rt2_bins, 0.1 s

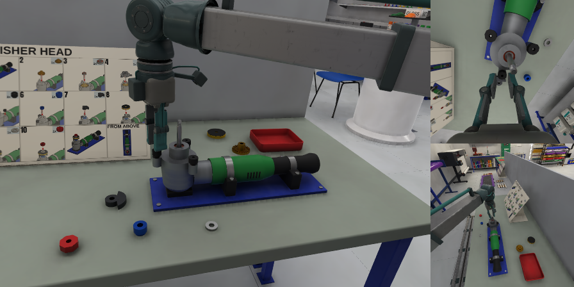R 808 -562 136, 0 0 -100, -32 95 0, 23. Base. Camera 846 -4 403, -25 -86 -44, -97 25 7

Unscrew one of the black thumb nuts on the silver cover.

0 128 128 126 127 128 116 194 128 128 128
